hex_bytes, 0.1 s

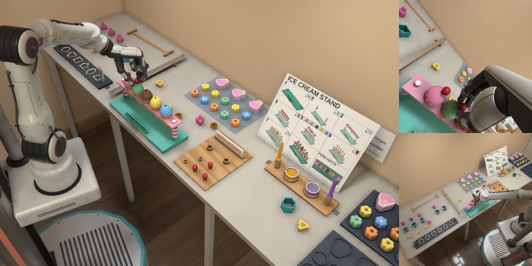R -279 1008 1351, 24 95 -20, 75 -5 66, 18, tips 21 44 177, 34 83 178, 9 84 178, -14 59 84, -31 58 76. Base. Camera 1204, 0 70 71, 100 0 0

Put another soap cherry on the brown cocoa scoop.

800800800800800800BDF7FF7C480080085080080084D80180180581D7FC7FA80C800800800
